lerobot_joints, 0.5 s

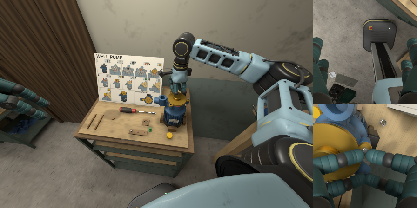R joints 91 63 -82 105 92 -98 56, 465 -291 1008, 0 0 -100, 97 -25 0, 0, tips 19 -8 109, 19 9 109, -19 6 107, -19 -5 108. L joints 152 49 -116 109 -46 100 -35, 362 196 1205, 0 0 -100, 0 -100 0, 112, tips 19 66 131, 19 -66 131, -19 -66 131, -19 66 131. Torso joints 694. Base. Head -24 49. Camera 125 -33 1391, 60 -27 -75, -41 -91 0
{"right_j1.pos": 90.6, "right_j2.pos": 63.5, "right_j3.pos": -82.3, "right_j4.pos": 104.5, "right_j5.pos": 92.3, "right_j6.pos": -97.7, "right_j7.pos": 56.0, "right_grip.pos": 0, "right_thumb_x.pos": 18.6, "right_thumb_y.pos": -8.0, "right_thumb_z.pos": 109.1, "right_index_x.pos": 18.6, "right_index_y.pos": 8.5, "right_index_z.pos": 108.8, "right_middle_x.pos": -18.6, "right_middle_y.pos": 5.9, "right_middle_z.pos": 107.5, "right_ring_x.pos": -18.6, "right_ring_y.pos": -5.1, "right_ring_z.pos": 107.6, "left_j1.pos": 152.4, "left_j2.pos": 49.1, "left_j3.pos": -116.2, "left_j4.pos": 109.5, "left_j5.pos": -46.3, "left_j6.pos": 100.4, "left_j7.pos": -34.9, "left_grip.pos": 100, "left_thumb_x.pos": 18.6, "left_thumb_y.pos": 66.1, "left_thumb_z.pos": 131.0, "left_index_x.pos": 18.6, "left_index_y.pos": -66.1, "left_index_z.pos": 131.0, "left_middle_x.pos": -18.6, "left_middle_y.pos": -66.1, "left_middle_z.pos": 131.0, "left_ring_x.pos": -18.6, "left_ring_y.pos": 66.2, "left_ring_z.pos": 131.0, "t1.pos": 693.7, "forward.pos": 0.0, "left.pos": 0.0, "turn_left.pos": 0.0, "pan.pos": -24.1, "tilt.pos": 48.7}

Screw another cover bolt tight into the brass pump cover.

{"right_j1.pos": 90.2, "right_j2.pos": 63.9, "right_j3.pos": -81.9, "right_j4.pos": 105.4, "right_j5.pos": 92.3, "right_j6.pos": -97.7, "right_j7.pos": 66.9, "right_grip.pos": 0, "right_thumb_x.pos": 18.6, "right_thumb_y.pos": -2.1, "right_thumb_z.pos": 104.8, "right_index_x.pos": 18.6, "right_index_y.pos": 0.2, "right_index_z.pos": 103.0, "right_middle_x.pos": -18.6, "right_middle_y.pos": -0.3, "right_middle_z.pos": 103.1, "right_ring_x.pos": -18.6, "right_ring_y.pos": 1.0, "right_ring_z.pos": 103.2, "left_j1.pos": 152.4, "left_j2.pos": 49.1, "left_j3.pos": -116.2, "left_j4.pos": 109.4, "left_j5.pos": -46.3, "left_j6.pos": 100.4, "left_j7.pos": -34.9, "left_grip.pos": 100, "left_thumb_x.pos": 18.6, "left_thumb_y.pos": 66.1, "left_thumb_z.pos": 131.0, "left_index_x.pos": 18.6, "left_index_y.pos": -66.1, "left_index_z.pos": 131.0, "left_middle_x.pos": -18.6, "left_middle_y.pos": -66.1, "left_middle_z.pos": 131.0, "left_ring_x.pos": -18.6, "left_ring_y.pos": 66.2, "left_ring_z.pos": 131.0, "t1.pos": 693.7, "forward.pos": 0.1, "left.pos": 0.1, "turn_left.pos": 0.0, "pan.pos": -24.1, "tilt.pos": 48.7}
